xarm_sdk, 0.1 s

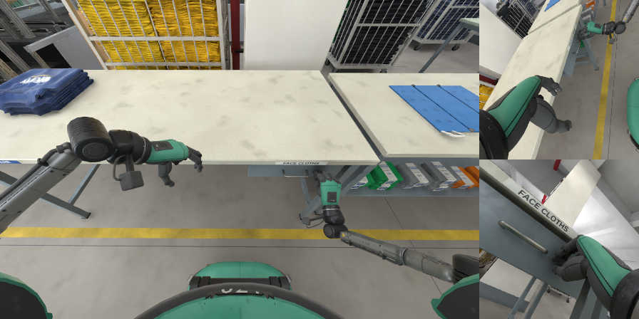R 505 -329 699, 93 0 -37, 37 0 93, 4, tips 15 38 125, 24 59 127, 6 56 125, -9 40 66, -21 39 60. L 378 156 901, -1 0 -100, -65 76 1, 67, tips 15 -6 124, 24 -88 125, 6 -88 125, -10 -40 66, -21 -39 60. Base. Head 0 45. Camera 135 -1 1283, 61 0 -79, 0 -100 0
right.set_servo_cartesian([504.6, -329.2, 699.0, 111.7, 0.2, 89.9])
right.set_gripper_position(39)
right.move_thumb(14.8, 37.8, 124.7)
right.move_index(24.4, 58.6, 127.4)
right.move_middle(6.3, 55.9, 125.3)
right.move_ring(-9.5, 40.4, 66.0)
right.move_little(-21.2, 39.0, 59.6)
left.set_servo_cartesian([378.5, 155.5, 900.6, 179.7, -0.5, -139.3])
left.set_gripper_position(591)
left.move_thumb(15.0, -6.1, 124.2)
left.move_index(24.0, -87.8, 125.1)
left.move_middle(6.4, -87.7, 125.1)
left.move_ring(-9.9, -40.0, 66.1)
left.move_little(-21.4, -39.2, 59.8)
base.move(0.0, 0.0, 0.0)
head.move(0.1, 44.6)

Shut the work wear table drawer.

right.set_servo_cartesian([509.2, -327.2, 702.7, 111.5, 0.0, 89.9])
right.set_gripper_position(159)
right.move_thumb(14.8, 33.8, 124.7)
right.move_index(28.4, 82.6, 127.9)
right.move_middle(6.3, 59.9, 125.3)
right.move_ring(-9.5, 40.4, 66.1)
right.move_little(-21.0, 39.1, 60.0)
left.set_servo_cartesian([379.6, 156.0, 900.2, 179.7, -0.5, -139.3])
left.set_gripper_position(593)
left.move_thumb(14.4, -5.7, 124.7)
left.move_middle(6.5, -87.9, 125.1)
left.move_ring(-10.0, -39.9, 66.0)
left.move_little(-21.2, -39.2, 59.9)
base.move(0.2, 0.0, 0.0)
